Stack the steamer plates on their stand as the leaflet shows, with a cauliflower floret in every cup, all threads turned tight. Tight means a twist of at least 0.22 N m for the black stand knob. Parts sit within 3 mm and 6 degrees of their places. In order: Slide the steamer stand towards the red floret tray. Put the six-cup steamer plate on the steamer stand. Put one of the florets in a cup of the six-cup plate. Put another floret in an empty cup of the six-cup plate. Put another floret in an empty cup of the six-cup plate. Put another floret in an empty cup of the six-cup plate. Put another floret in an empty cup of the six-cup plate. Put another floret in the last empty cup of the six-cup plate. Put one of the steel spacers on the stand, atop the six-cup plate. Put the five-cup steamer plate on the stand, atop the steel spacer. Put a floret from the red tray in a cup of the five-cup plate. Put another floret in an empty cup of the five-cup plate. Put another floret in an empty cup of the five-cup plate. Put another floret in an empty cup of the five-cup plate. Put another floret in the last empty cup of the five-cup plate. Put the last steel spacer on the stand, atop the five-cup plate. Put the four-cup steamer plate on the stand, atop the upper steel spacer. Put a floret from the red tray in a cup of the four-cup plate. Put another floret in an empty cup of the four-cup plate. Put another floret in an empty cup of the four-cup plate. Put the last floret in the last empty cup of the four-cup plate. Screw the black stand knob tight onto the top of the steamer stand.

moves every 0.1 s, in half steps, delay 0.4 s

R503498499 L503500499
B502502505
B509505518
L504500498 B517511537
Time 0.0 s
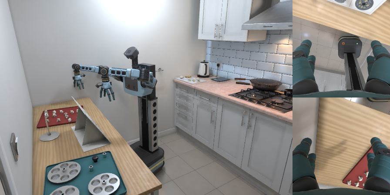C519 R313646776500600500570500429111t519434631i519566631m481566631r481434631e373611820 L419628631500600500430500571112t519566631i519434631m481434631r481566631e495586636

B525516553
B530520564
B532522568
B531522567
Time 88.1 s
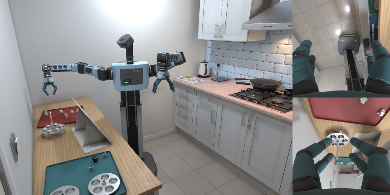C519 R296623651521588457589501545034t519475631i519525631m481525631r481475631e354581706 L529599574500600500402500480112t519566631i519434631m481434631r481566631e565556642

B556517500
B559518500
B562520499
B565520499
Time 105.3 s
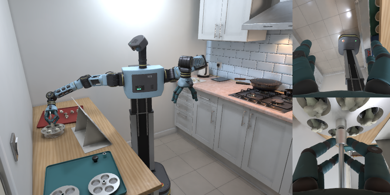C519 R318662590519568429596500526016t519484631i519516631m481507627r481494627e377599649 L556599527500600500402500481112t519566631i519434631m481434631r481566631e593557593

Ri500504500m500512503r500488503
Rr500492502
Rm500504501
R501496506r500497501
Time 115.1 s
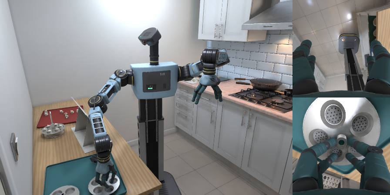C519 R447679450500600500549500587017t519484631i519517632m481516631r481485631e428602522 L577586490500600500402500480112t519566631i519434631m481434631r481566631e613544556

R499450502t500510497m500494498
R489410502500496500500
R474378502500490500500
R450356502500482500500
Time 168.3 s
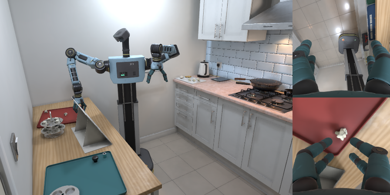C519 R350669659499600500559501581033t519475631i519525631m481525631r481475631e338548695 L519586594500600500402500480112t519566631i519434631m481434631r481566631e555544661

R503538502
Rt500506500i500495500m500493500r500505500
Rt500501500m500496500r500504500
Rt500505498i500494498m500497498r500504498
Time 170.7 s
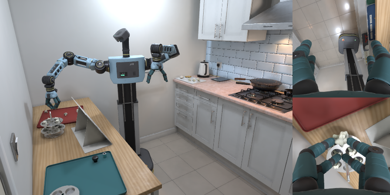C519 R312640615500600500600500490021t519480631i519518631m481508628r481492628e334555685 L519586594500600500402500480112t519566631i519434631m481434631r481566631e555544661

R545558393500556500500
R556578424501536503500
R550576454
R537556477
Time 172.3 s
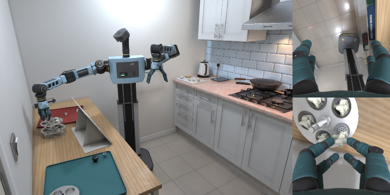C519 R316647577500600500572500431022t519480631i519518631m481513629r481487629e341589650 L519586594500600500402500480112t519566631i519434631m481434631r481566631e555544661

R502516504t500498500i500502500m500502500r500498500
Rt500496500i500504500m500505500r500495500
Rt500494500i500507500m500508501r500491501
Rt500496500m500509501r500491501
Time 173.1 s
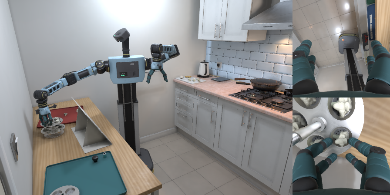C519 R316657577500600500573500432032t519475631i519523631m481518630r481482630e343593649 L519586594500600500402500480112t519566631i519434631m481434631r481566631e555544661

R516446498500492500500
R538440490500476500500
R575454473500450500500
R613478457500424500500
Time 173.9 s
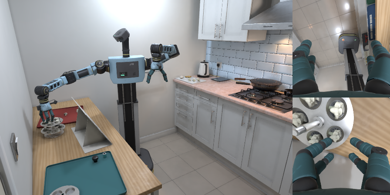C519 R322649574500600500582500443034t519475631i519525631m481524631r481476631e342590649 L519586594500600500402500480112t519566631i519434631m481434631r481566631e555544661

R563548477498458499500
R534528492
R516512498498490499500
hold
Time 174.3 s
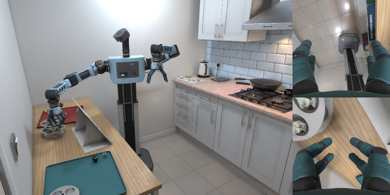C519 R343655566499600500599501489034t519475631i519525631m481524631r481476631e347595643 L519586594500600500402500480112t519566631i519434631m481434631r481566631e555544661

hold
hold
hold
R501486503e503488495 L502490504e498492496
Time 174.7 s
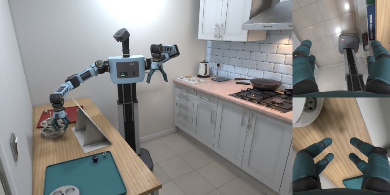C519 R348660563500600500600500502034t519475631i519525631m481524631r481476631e351598640 L519586594500600500402500480112t519566631i519434631m481434631r481566631e555544661

R501470503e503472495 L502472504e498474496
R501450503e503452495 L502452504e497456498
R502438504e503444495 L502440504e495444497
R502436504e503440495 L502438504e495442497
R502444504e505446496 L502446504e498446496
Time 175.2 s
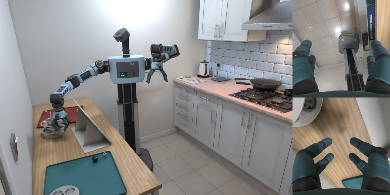C519 R349660563500600499600500503034t519475631i519525631m481524631r481476631e351598640 L519586594500600500402500480112t519566631i519434631m481434631r481566631e555544661

R502462504e506462494 L501464503e498462496
hold
hold
hold
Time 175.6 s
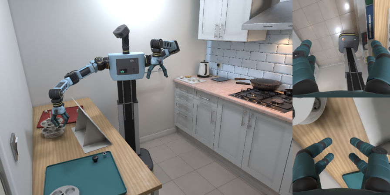C519 R349651563500600499600500503034t519475631i519525631m481524631r481476631e350590640 L519577594500600500402500480112t519566631i519434631m481434631r481566631e555536661

L502498504
hold
hold
B501500500
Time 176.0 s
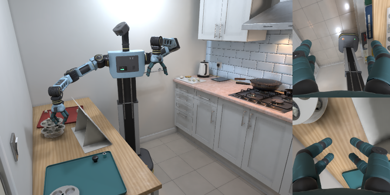C519 R349648563500600499600500503034t519475631i519525631m481524631r481476631e351585640 L519574594500600500402500480112t519566631i519434631m481434631r481566631e555532661

B507502500
B516505500
B525508500
B533510501
B541512501
B547514501
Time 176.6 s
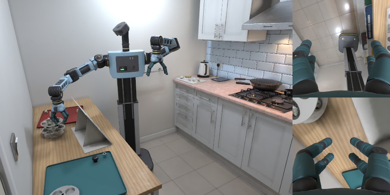C519 R349647563500600499600500503034t519475631i519525631m481524631r481476631e351585640 L519573594500600500402500480112t519566631i519434631m481434631r481566631e556531660

B551515501
B553516501
B553516500
B551516500
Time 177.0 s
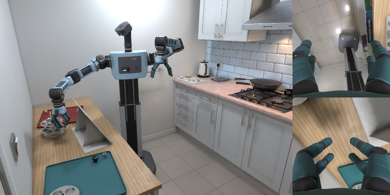C519 R357648549500600499600500503034t519475631i519525631m481524631r481476631e358585627 L527574580500600500402500480112t519566631i519434631m481434631r481566631e562532648

B548514501
B543513501
B536511501
B528508500
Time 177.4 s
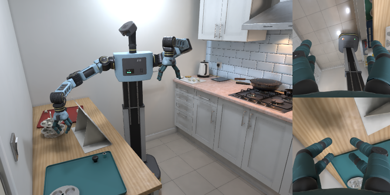C519 R367648529500600499600500503034t519475631i519525631m481524631r481476631e368585608 L538574560500600500402500480112t519566631i519434631m481434631r481566631e573531629

B519505500
hold
hold
hold
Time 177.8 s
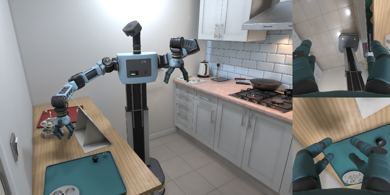C519 R376648513500600500600500503034t519475631i519525631m481524631r481476631e377585592 L546574544500600500402500480112t519566631i519434631m481434631r481566631e582531613

hold
hold
hold
R522506496500490500500
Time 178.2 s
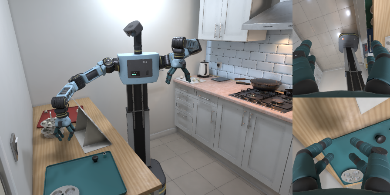C519 R378647510500600499600500503034t519475631i519525631m481524631r481476631e379585588 L548574542500600500402500480112t519566631i519434631m481434631r481566631e584531609

R543512493500478500500
R582526486500460500500
R615538476499444502500
R644548469499430502500
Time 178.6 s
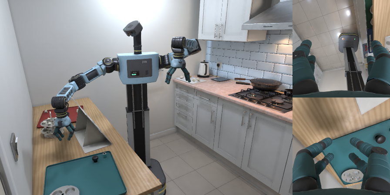C519 R378648510500600499600500503034t519475631i519525631m481524631r481476631e379585587 L548574542500600500402500480112t519566631i519434631m481434631r481566631e584532609

R660554471499420502500
R668558481500416500500
R670558495498416499500
R664556514498418499500
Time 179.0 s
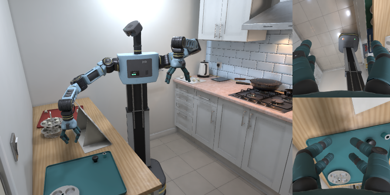C519 R387651508500600500598500520034t519475631i519525631m481524631r481476631e383587584 L547573542500600500402500480112t519566631i519434631m481434631r481566631e584531609

R652552533498424499500
R623542540498438499500
R588530538498456499500
R553516526500474500500
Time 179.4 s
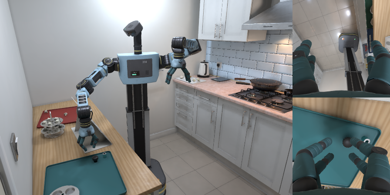C519 R415661504500600500577500564034t519475631i519525631m481524631r481476631e395592578 L548574542500600500402500480112t519566631i519434631m481434631r481566631e584531609

R526508515
hold
hold
hold
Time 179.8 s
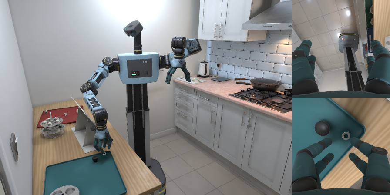C519 R434668509500600499552501585034t519475631i519525631m481524631r481476631e401596577 L548574542500600500402500480112t519566631i519434631m481434631r481566631e584531609

hold
hold
hold
R498498503
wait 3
R499520504500498500500
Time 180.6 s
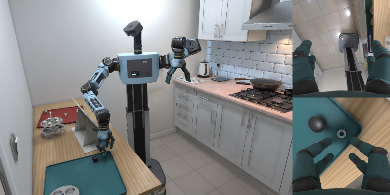C519 R436669510500600500549500587034t519475631i519525631m481524631r481476631e402597577 L548574542500600500402500480112t519566631i519434631m481434631r481566631e584531609

R501544506
R501562506
R499564504t500506500i500493500m500495501r500505501
R501546503i500495499m500496500r500504500
Rt500505499i500492498m500493499r500507499
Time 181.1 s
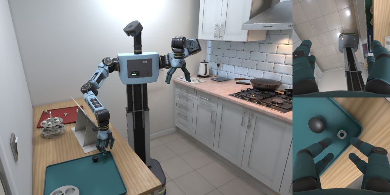C519 R436669510500600500549500587034t519475631i519525631m481524631r481476631e402597577 L548574542500600500402500480112t519566631i519434631m481434631r481566631e584531609

Rt500505500i500495500m500495500r500505500
Rt500505500m500495500r500505500
Ri500502500m500496500
Rt500501500i500499500m500498500
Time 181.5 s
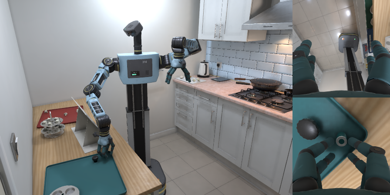C519 R436679510500600500549500587024t519480631i519520631m481521631r481479631e406600577 L548574542500600500402500480112t519566631i519434631m481434631r481566631e584531609

Rt500504498i500492497m500495498r500505498
Rt500508497i500484495m500489496r500511496
Rt500510496i500481493m500486494r500514494
R499494504i500483493
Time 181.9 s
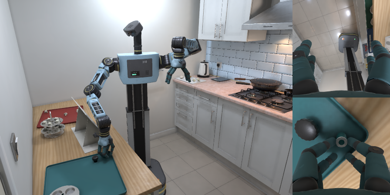C519 R436680510500600500549500587019t519483631i519519631m481516631r481484631e406600577 L548574542500600500402500480112t519566631i519434631m481434631r481566631e584531609

R499474504t500511496i500483494m500493497r500507497
R494450501
R472416495
R442390490
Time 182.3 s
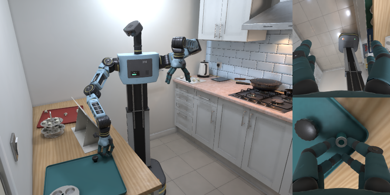C519 R436680510500600500549500587016t519484631i519516631m481506627r481493627e406600577 L548574542500600500402500480112t519566631i519434631m481434631r481566631e584531609

R406378482
R380376481 L499498504
R360384485
R350390497
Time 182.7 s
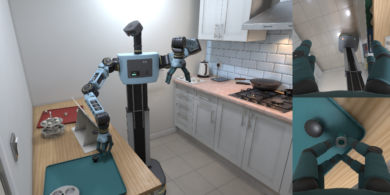C519 R434672510500600499549501587016t519484631i519516631m481506627r481494627e403599577 L548574542500600500402500480112t519566631i519434631m481434631r481566631e584531609

R346404524
R346418553
R351436585
R358450607
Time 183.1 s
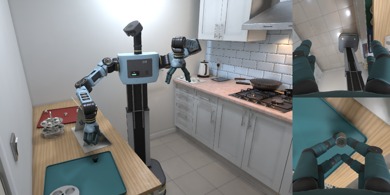C519 R416654507500600499549501587015t519484631i519516631m481506627r481494627e392591579 L548574542500600500402500480112t519566631i519434631m481434631r481566631e584531609

R364464623
R370470632
R373476638
R376478641
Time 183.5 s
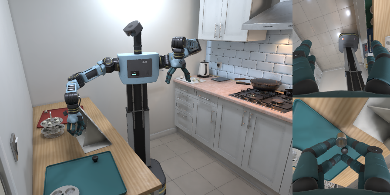C519 R392642514500600499549501587015t519484631i519516631m481506627r481494627e378583588 L548574542500600500402500480112t519566631i519434631m481434631r481566631e584531609

R378480642
R378480644
R378480644
R375480645e510420584
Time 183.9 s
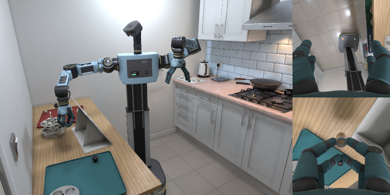C519 R371638534500600499549501587015t519484631i519516631m481506627r481494627e364568607 L547574542500600500402500480112t519566631i519434631m481434631r481566631e584531609

R375480645
R376482643
R380482641
R386484633
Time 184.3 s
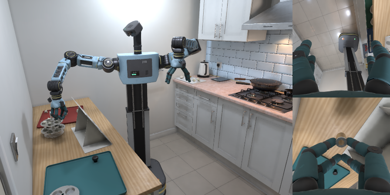C519 R352635555500600499548501588015t519484631i519516631m481506627r481494627e361548623 L548574542500600500402500480112t519566631i519434631m481434631r481566631e584532609

R406486610
R430488585
R459492554
hold
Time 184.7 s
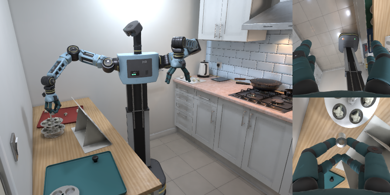C519 R333632577500600499549501587015t519484631i519516631m481506627r481494627e363539635 L547574542500600500402500480112t519566631i519434631m481434631r481566631e584532609

hold
R499498504
hold
hold
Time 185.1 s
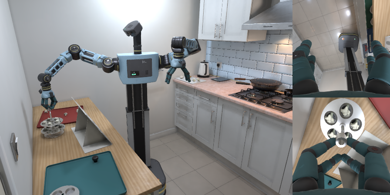C519 R322631589500600499549500587015t519484631i519516631m481506627r481494627e365538641 L547574542500600500402500480112t519566631i519434631m481434631r481566631e584532609

hold
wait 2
R503498502
hold
Ri500483492
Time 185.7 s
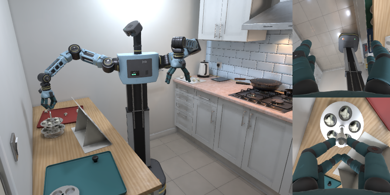C519 R321631590500600500549500587015t519484631i519516631m481506627r481494627e365538641 L547574542500600500402500480112t519566631i519434631m481434631r481566631e584532609

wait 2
R502500504
R505504503
R507510504
R507512504
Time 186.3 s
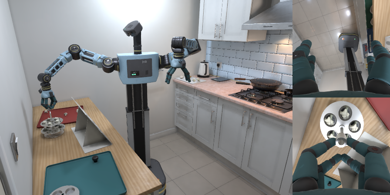C519 R321631590500600500549500587015t519484631i519516631m481506627r481494627e365538641 L547574542500600500402500480112t519566631i519434631m481434631r481566631e584532609

R504514505
R502514504
R501514503
R502514501
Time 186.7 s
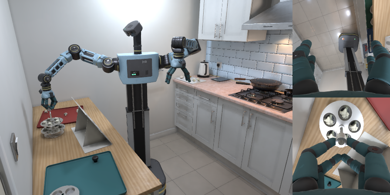C519 R322632590500600500549500587015t519484631i519516631m481506627r481494627e365538641 L547574542500600500402500480112t519566631i519434631m481434631r481566631e584532609

R502514501
R503514502
R502514504
R502514504
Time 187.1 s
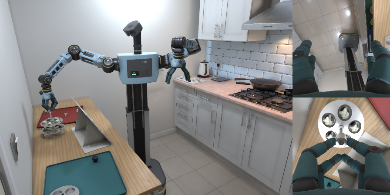C519 R322634590500600500549500587015t519484631i519516631m481506627r481494627e364539641 L547574542500600500402500480112t519566631i519434631m481434631r481566631e584532609

R501512503
hold
hold
hold
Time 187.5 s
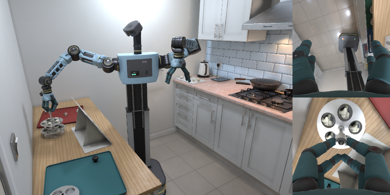C519 R322636590500600500549500587015t519484631i519516631m481506627r481494627e364540640 L547574542500600500402500480112t519566631i519434631m481434631r481566631e584532609

hold
R503518502
R503536502
R503552502
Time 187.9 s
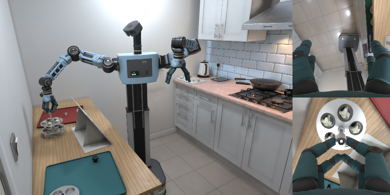C519 R322638590500600500549500587015t519484631i519516631m481506627r481494627e363541639 L547574542500600500402500480112t519566631i519434631m481434631r481566631e584532609

R501556503
R501552503
R501540503t500508497i500487495m500496498r500504498
R503524502t500503499i500496498m500499499r500501499
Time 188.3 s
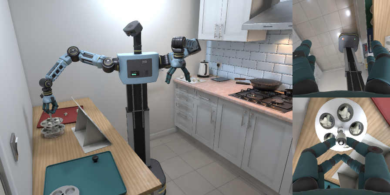C519 R322641590500600500549500587015t519484631i519516631m481506627r481494627e363542638 L548574542500600500402500480112t519566631i519434631m481434631r481566631e584532609

R502512504t500499500i500501500m500501500r500499500e497512498
Rt500497500i500503500m500503500r500497500e499506502
Rt500495500i500504500m500505500r500495500
Rt500491500i500509500m500513502r500487502
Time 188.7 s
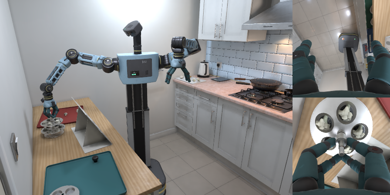C519 R322649590500600500549500587015t518484631i519516631m481506627r481494627e361546635 L547574542500600500402500480112t519566631i519434631m481434631r481566631e584532609

Rt500494500i500506500m500514503r500486503
Rm500512503r500488503
Rm500508502
Rr500496501
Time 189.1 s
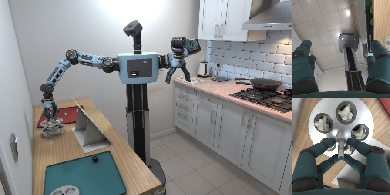C519 R322651590500600500549500587023t518480631i519520631m481510628r481490628e361547635 L548574542500600500402500480112t519566631i519434631m481434631r481566631e584532609

R501494503
R501476503
R504454501
R514440493500498500500
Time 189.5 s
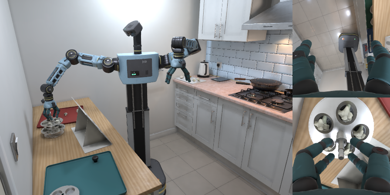C519 R322651590500600500549500587033t518475631i519525631m481523631r481477631e361547635 L547574542500600500402500480112t519566631i519434631m481434631r481566631e584532609

R531442480500494500500
R561466452500484500500
R593496427500476500500e499498480
R614522410500470500500e493516464
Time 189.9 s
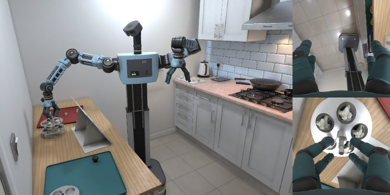C519 R322647590500600500549500587033t518475631i519525631m481524631r481476631e362545636 L547574542500600500402500480112t519566631i519434631m481434631r481566631e584532609

R620534405500468500500
R604532418498474499500
R580524438498480499500
R550514466498488499500
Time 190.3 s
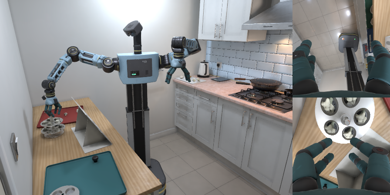C519 R331642583499600500541500591033t518475631i519525631m481524631r481476631e363541636 L548574542500600500402500480112t519566631i519434631m481434631r481566631e584532609

R527506485
hold
hold
hold
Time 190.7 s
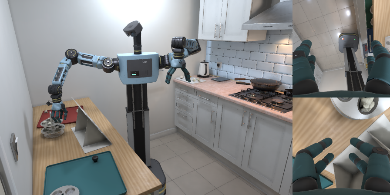C519 R345647571500600500529500596033t518475631i519525631m481524631r481476631e361545630 L547574542500600500402500480112t519566631i519434631m481434631r481566631e584532609

hold
B501500500
B506502500
B513504500
B520506500
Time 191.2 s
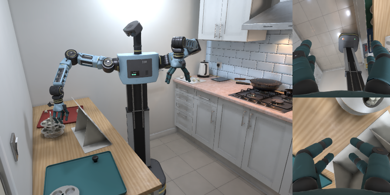C519 R349648569500600500527500596033t518475631i519525631m481524631r481476631e361546629 L547574542500600500402500480112t519566631i519434631m481434631r481566631e584532609

B527508500
B534510500
B540512499
B544514499
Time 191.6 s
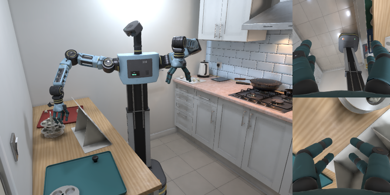C519 R350648566500600499527500596033t518475631i519525631m481524631r481476631e362546626 L549573540500600500402500480112t519566631i519434631m481434631r481566631e585532606

B549515500
B553516500
B557517500
B559519499
